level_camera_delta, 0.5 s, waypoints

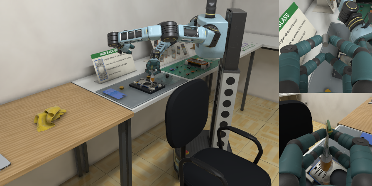R 83 566 1522, -12 17 -98, -99 0 12, 0, tips 19 -4 129, 19 9 129, -19 12 129, -19 -10 129. L -68 445 1579, 34 48 81, 89 11 -44, 10, tips 18 13 130, 19 -13 130, -19 -6 131, -19 5 131. Base. Camera 685, 0 43 90, 100 0 0

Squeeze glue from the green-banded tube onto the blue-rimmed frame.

R491500493500499499500t499515491i501470479m501469479r501530480 L500500500500501500490t500492497i500513494m500515493r500485492 B500500500
